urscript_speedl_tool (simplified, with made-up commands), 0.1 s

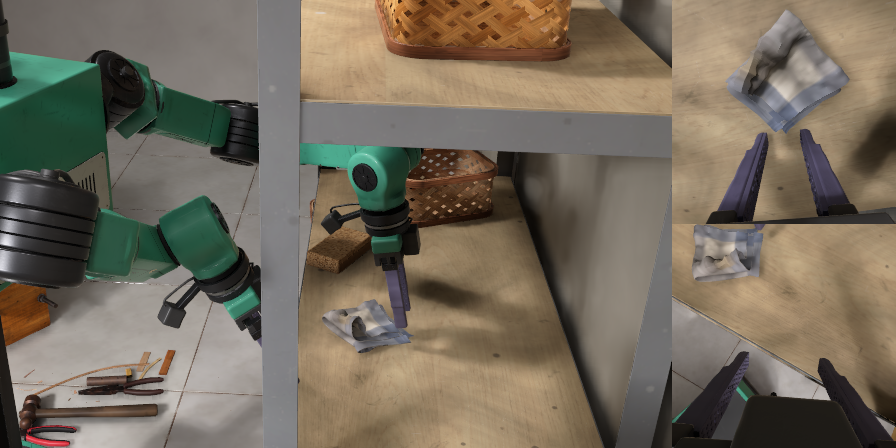R -59 667 947, 41 90 16, 38 0 -93, 80. L 116 684 1097, 20 98 -4, 17 1 99, 36. Camera 1312, 1 44 90, 100 -3 0

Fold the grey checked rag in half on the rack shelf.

right: speedl(in_tool([0.000, 0.000, 0.000, 0.00, 0.00, 0.00]), a=5)
right: rq_move(0)
left: speedl(in_tool([0.049, 0.043, -0.082, -0.05, 0.16, -0.55]), a=5)
left: rq_move(139)
